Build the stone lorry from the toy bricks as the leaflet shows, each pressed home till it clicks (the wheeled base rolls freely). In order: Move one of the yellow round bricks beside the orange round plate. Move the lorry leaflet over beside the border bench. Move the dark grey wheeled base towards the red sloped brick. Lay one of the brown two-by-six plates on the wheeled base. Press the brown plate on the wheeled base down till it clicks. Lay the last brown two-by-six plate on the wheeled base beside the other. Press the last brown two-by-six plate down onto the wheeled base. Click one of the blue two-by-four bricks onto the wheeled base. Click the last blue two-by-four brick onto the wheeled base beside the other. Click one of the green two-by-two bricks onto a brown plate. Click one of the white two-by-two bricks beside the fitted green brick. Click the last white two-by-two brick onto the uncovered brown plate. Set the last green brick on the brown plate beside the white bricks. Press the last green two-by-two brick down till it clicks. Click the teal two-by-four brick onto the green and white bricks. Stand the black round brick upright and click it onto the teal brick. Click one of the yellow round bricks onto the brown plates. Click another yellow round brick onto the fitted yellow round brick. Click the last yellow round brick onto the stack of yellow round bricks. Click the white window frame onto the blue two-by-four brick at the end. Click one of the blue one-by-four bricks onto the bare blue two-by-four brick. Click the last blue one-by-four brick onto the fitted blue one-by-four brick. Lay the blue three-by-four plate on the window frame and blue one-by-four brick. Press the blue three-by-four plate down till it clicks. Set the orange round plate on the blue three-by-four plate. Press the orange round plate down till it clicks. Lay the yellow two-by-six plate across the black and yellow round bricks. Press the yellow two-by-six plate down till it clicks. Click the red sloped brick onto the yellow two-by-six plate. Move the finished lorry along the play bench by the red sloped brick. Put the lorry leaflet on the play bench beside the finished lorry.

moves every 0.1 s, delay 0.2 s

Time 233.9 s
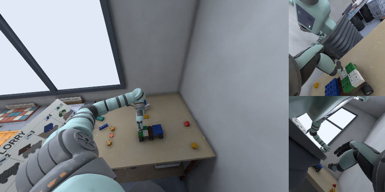C538 R545616242456550575475414543035t513516604i518563606m504564605e547607133 L487628332504596473487528595019t515475598i515433609m504454591e425587329 E540535

Lt500508499
hold
Lt500497501i500503501m500503500
L495498501501500500500t500487501i500511501m500510500
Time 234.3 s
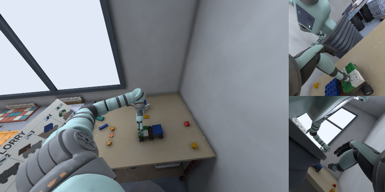C538 R545616242456550575475414543035t513516604i518563606m504564605e547607133 L487628332504596473487528595080t513508604i520412604m505413605e425587329 E540535

L489499504502501500500t500485501i500515501m500513500
L477500509504502500500t500488500i500512500m500513500
L466500514507502500500t500490500i500511500m500512501
L458501517508503501500t500497500i500502500m500502500
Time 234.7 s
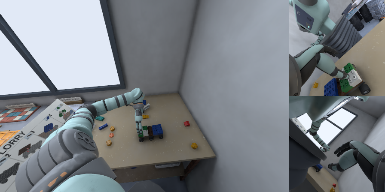C538 R545616242456550575475414543035t513516604i518563606m504564605e547607133 L484628333503597474487526596066t513499605i520422606m505420605e423586329 E540535

L453502519509503501500t500488499i499506500m500506499e475478493
L452502520509503501500t500497500i500503500m500504500
L452502521509504501500t500494500i500504500m500504500
L452503521508505502500t500501500i500501500m500500501
